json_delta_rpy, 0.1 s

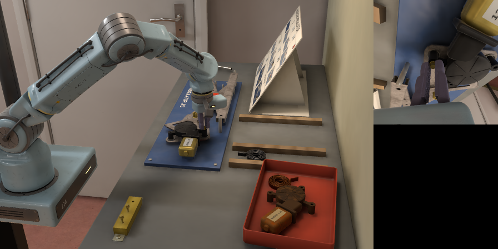R 534 278 55, 0 0 -100, -82 -57 0, 9. Base. Camera 768 -1007 727, -19 87 -46, 98 20 -4

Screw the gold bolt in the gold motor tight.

{"arm": {"position": {"x": -0.6, "y": 0.6, "z": 0.0}, "rotation": {"roll": 0.0, "pitch": 0.1, "yaw": -2.3}, "grip": 0.00}}
